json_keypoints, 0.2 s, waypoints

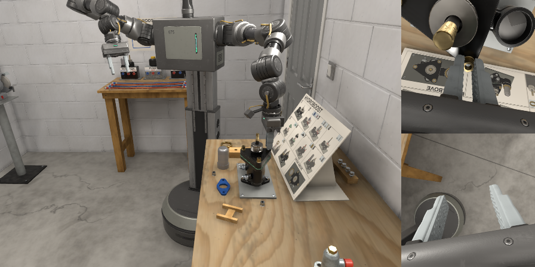R 508 -136 385, 28 33 -90, 77 -64 0, 56. L 578 546 153, 0 1 -100, -94 -35 0, 12. Base. Camera 1542 676 630, -84 -35 -41, -37 93 -3
{"right": {"points": [474.9, -175.1, 493.0, 479.2, -111.8, 384.4, 537.1, -160.3, 384.7]}, "left": {"points": [577.2, 545.2, 273.2, 562.6, 540.2, 153.1, 592.6, 551.4, 153.3]}, "base": [0.0, 0.0, 0.000]}

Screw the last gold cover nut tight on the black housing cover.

{"right": {"points": [475.2, -175.4, 492.8, 479.5, -112.0, 384.2, 537.4, -160.5, 384.5]}, "left": {"points": [577.4, 544.1, 272.0, 555.8, 536.3, 151.9, 599.7, 553.1, 152.1]}}
